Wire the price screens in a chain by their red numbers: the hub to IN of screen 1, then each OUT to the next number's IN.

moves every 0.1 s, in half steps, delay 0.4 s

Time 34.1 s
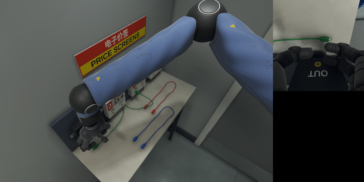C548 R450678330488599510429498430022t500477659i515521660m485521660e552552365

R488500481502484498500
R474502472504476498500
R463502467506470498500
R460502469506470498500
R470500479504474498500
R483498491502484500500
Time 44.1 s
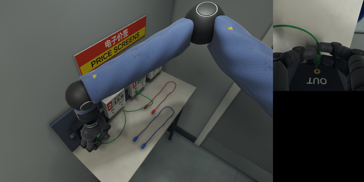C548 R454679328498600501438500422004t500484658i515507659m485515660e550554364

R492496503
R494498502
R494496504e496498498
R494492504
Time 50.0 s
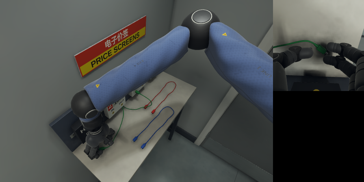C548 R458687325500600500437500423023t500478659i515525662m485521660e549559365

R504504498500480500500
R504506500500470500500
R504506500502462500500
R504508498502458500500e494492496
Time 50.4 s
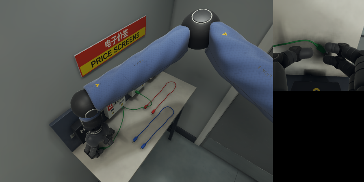C548 R458687325501600500437500423021t500478659i515522660m485521660e549559365

R504508498500458500500e494494496
R502506498500458500500e498494498
R502508500500460500500
R502506498500460500500
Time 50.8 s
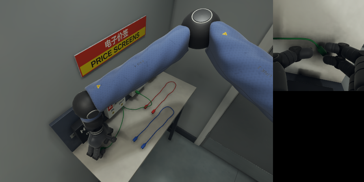C548 R459689326500600500458500409021t500478659i515521660m485521660e550558365

R502506498500458500500
R502508498502458500500
R502510498502460500500m500502502e491494493
R500512498500466500500
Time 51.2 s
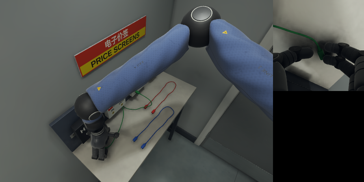C548 R459691326500600500488500401021t500478659i515521660m485521659e549556364

R502514498500476500500m500505505
R502518498500488498500m500506506
R502520498502496498500m500508508
Rm500509509
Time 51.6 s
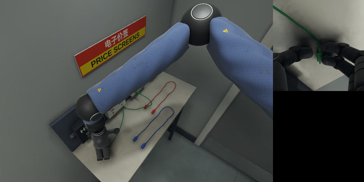C548 R459692326500600500515500401019t500478659i515521660m485518657e548554363

Rm500511511
Rm500512512
Rm500513513
R504514498m500515514
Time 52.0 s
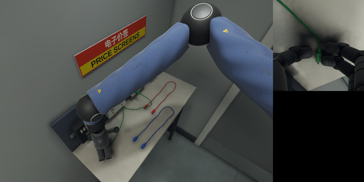C548 R459693326499600500528500404018t500478659i515521660m485516654e547554363

R504506498m500516515
R504496498500500498500m500517515
R504492494m500518513
R504494494m500512508
Rm500494495
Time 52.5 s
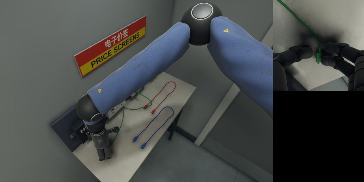C548 R459693326499600500528500404019t500478659i515521660m485516656e548554363

R502494494m500489492
R502504496m500490492
R500512498m500495496
R500514500
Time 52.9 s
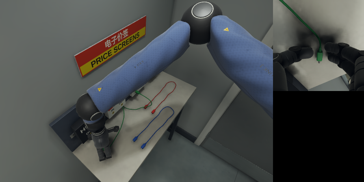C548 R460692326500600500528500404027t500478659i515521660m485533669e548553363

R500512498
R500510498
R500508498
R500504498
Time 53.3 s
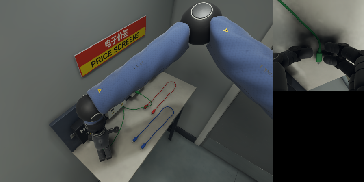C548 R460693326500600500528500404022t500478659i515521660m485522661e548553363

hold
hold
Rt500504500i500496500m500495500
hold
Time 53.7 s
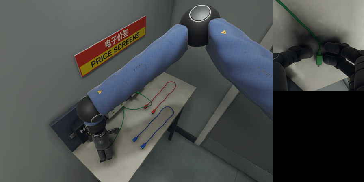C548 R460695326500600500528500404021t500478658i515521660m485521660e547555363

Ri500496500
Rt500503501i500496501m500496501
Ri500496501m500496501
Rt500503501i500496501m500496501
Rt500498500i500496500m500501500
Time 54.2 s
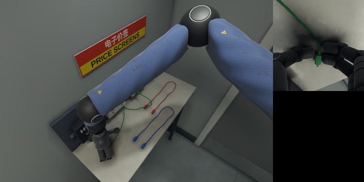C548 R460695326500600500528500404014t500481658i515518659m485517659e547555363

Ri500495500
Ri500495500
Ri500496501
Ri500496501
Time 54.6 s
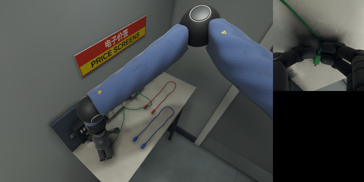C548 R460695326500600500528500404009t500483659i515514660m485514660e547555363

Ri500496501
Ri500496501
Ri500496501
Rt500502500i500499500
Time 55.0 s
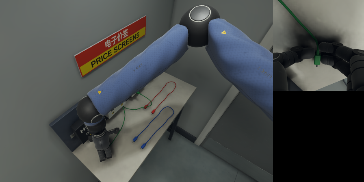C548 R460695326500600500528500404009t500481658i515509659m485515659e547555363

Rt500505499i500498499m500497499
Rt500508497i500497498m500495498
Rt500508497i500496498m500494498
R500498498i500495498e498496498
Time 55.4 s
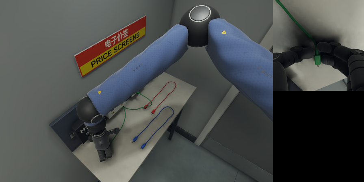C548 R460695325500600500528500404007t500481658i515505660m485516659e547555363

R500490498m500494498
R500478498500504500500t500507497
R500468498500514500500t500505498i500497498m500495498
R500462498500526500500
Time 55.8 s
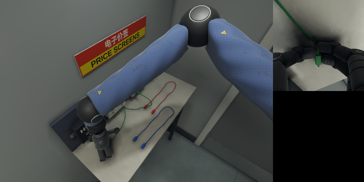C548 R460695326500600500528500404005t500483658i515505659m485516659e547555363

R500462496500536500500
R500464496500542502500i500496498m500494498
R498464496500542502500t500506498
R500464498500544500500t500507497i500495497m500493497e508494503
